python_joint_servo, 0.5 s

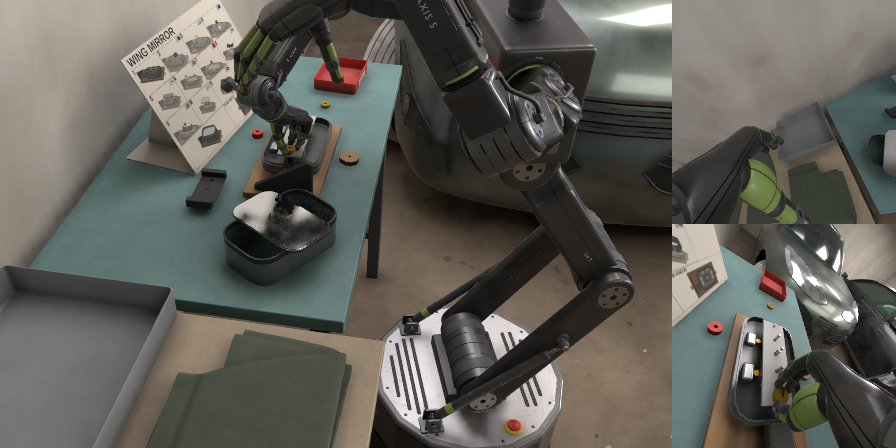R joints 94 15 -117 75 -73 104 9, 459 -154 894, -1 -1 -100, -67 -74 1, 16, tips 14 33 124, 25 63 125, 5 65 125, -10 43 56, -22 41 51. L joints 126 54 -68 74 84 -110 19, 460 382 1352, 0 0 -100, -100 0 0, 96, tips 15 12 123, 21 -106 124, 4 -106 125, -13 -107 122, -28 -104 102. Torso joints 428. Base. Camera 480 1217 1791, -7 -77 -63, -100 9 1
right.servo_j([1.648, 0.254, -2.035, 1.302, -1.271, 1.815, 0.150])
right.gripper.move(0.016)
right.move_thumb(0.014, 0.033, 0.124)
right.move_index(0.025, 0.063, 0.125)
right.move_middle(0.005, 0.065, 0.125)
right.move_ring(-0.010, 0.043, 0.056)
right.move_little(-0.022, 0.041, 0.051)
left.servo_j([2.204, 0.949, -1.195, 1.300, 1.461, -1.919, 0.331])
left.gripper.move(0.096)
left.move_thumb(0.015, 0.012, 0.123)
left.move_index(0.021, -0.106, 0.124)
left.move_middle(0.004, -0.106, 0.125)
left.move_ring(-0.013, -0.107, 0.122)
left.move_little(-0.028, -0.104, 0.102)
torso.move(0.428)
base.move(0.000, 0.000, 0.000)

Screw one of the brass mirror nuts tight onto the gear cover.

right.servo_j([1.619, 0.285, -2.012, 1.152, -1.067, 1.798, 0.434])
right.gripper.move(0.001)
right.move_thumb(0.019, 0.055, 0.116)
right.move_index(0.022, 0.053, 0.122)
right.move_middle(0.005, 0.053, 0.120)
left.servo_j([2.202, 0.953, -1.195, 1.303, 1.462, -1.918, 0.331])
torso.move(0.429)
